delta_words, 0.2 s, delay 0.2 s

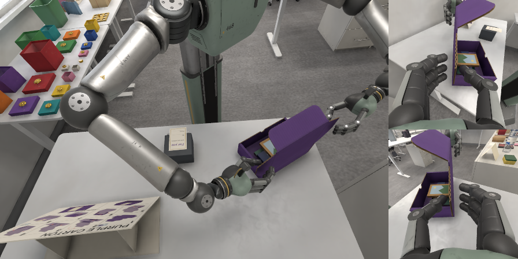R 150 592 250, 83 34 45, 49 -3 -87, 24, tips 0 -22 145, 23 20 146, 0 20 147, -23 20 147. L 428 596 406, -82 34 -46, -48 3 88, 24, tips 0 21 145, 23 -20 147, 0 -20 147, -23 -19 146. Base. Camera 1566, -9 81 58, 99 11 0

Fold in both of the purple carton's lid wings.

R right 0 close 5t500503500i500497500m500496500r500496500 L near 1 close 6t500495500i500504500m500504500r500503500 B500500500
